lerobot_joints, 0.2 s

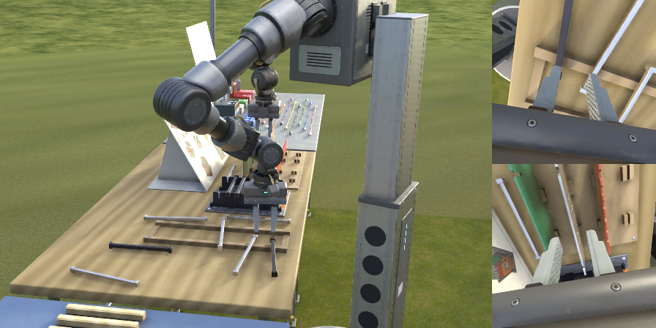R joints 75 32 -109 110 -69 -21 56, 414 -220 151, 0 0 -100, -94 -35 0, 32. L joints 40 57 -123 130 -26 -63 69, 121 317 66, -1 0 -100, 88 47 -1, 33. Torso joints 920. Base. Camera -553 1608 708, 47 -83 -31, -87 -50 1
{"right_j1.pos": 74.7, "right_j2.pos": 32.2, "right_j3.pos": -108.8, "right_j4.pos": 110.1, "right_j5.pos": -68.8, "right_j6.pos": -21.1, "right_j7.pos": 55.7, "right_grip.pos": 29, "left_j1.pos": 40.1, "left_j2.pos": 57.1, "left_j3.pos": -122.9, "left_j4.pos": 129.8, "left_j5.pos": -25.7, "left_j6.pos": -62.5, "left_j7.pos": 68.6, "left_grip.pos": 30, "t1.pos": 920.2, "forward.pos": 0.0, "left.pos": 0.0, "turn_left.pos": 0.0}

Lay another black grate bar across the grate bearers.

{"right_j1.pos": 74.7, "right_j2.pos": 32.2, "right_j3.pos": -108.8, "right_j4.pos": 109.9, "right_j5.pos": -68.8, "right_j6.pos": -21.0, "right_j7.pos": 55.5, "right_grip.pos": 29, "left_j1.pos": 27.9, "left_j2.pos": 65.5, "left_j3.pos": -120.7, "left_j4.pos": 128.5, "left_j5.pos": 1.3, "left_j6.pos": -60.0, "left_j7.pos": 40.0, "left_grip.pos": 30, "t1.pos": 920.2, "forward.pos": 0.1, "left.pos": 0.0, "turn_left.pos": 0.0}
